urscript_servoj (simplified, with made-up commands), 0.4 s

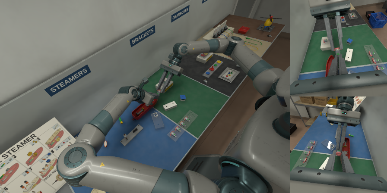R joints 84 45 -77 108 -67 59 -32, 576 -53 141, -2 73 -68, 100 1 -2, 23. L joints 103 37 -105 109 -61 39 -31, 575 -14 117, 0 -71 -71, -100 -1 0, 5. Torso joints 571. Base. Camera 173 387 786, 51 -40 -76, -70 -70 -11
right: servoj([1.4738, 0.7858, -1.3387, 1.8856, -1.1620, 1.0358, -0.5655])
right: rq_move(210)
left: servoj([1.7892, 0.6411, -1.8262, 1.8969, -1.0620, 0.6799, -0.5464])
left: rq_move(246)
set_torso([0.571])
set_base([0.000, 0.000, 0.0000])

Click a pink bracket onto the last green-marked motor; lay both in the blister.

right: servoj([1.4774, 0.7799, -1.3397, 1.8869, -1.1648, 1.0355, -0.5571])
right: rq_move(255)
left: servoj([1.7876, 0.6430, -1.8236, 1.8976, -1.0599, 0.6781, -0.5494])
left: rq_move(254)
